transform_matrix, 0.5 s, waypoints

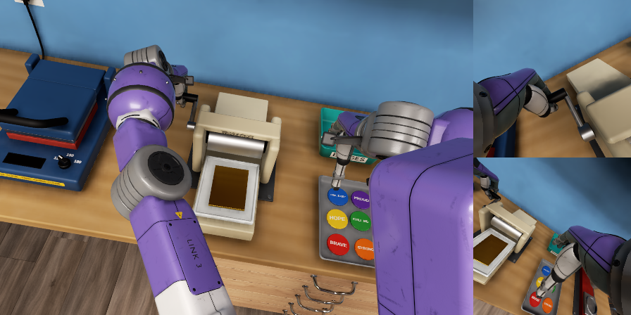R 492 65 292, 0 0 -100, 100 0 0, 96, tips 15 -12 123, 21 106 124, 4 106 125, -13 107 122. L 718 402 137, 0 -17 -99, -100 1 0, 0, tips 15 -41 123, 17 -54 123, 6 -45 62, -10 -42 57. Camera 54 255 820, 60 -1 -80, 13 -99 11
right matrix: -0.001 1.000 -0.001 0.492 1.000 0.001 0.000 0.065 0.000 -0.001 -1.000 0.292; gripper: 0.096; thumb: 0.015 -0.012 0.123; index: 0.021 0.106 0.124; middle: 0.004 0.106 0.125; ring: -0.013 0.107 0.122
left matrix: -0.006 -1.000 0.000 0.718 -0.985 0.006 -0.172 0.402 0.172 -0.001 -0.985 0.137; gripper: 0.000; thumb: 0.015 -0.041 0.123; index: 0.017 -0.054 0.123; middle: 0.006 -0.045 0.062; ring: -0.010 -0.042 0.057

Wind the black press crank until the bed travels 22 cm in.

right matrix: 0.000 1.000 0.001 0.492 1.000 0.000 0.001 0.064 0.001 0.001 -1.000 0.292
left matrix: -0.011 -1.000 -0.002 0.622 -0.985 0.011 -0.173 0.404 0.173 0.000 -0.985 0.182; thumb: 0.017 -0.053 0.118; index: 0.018 -0.045 0.120; middle: 0.006 -0.045 0.064; ring: -0.011 -0.042 0.056
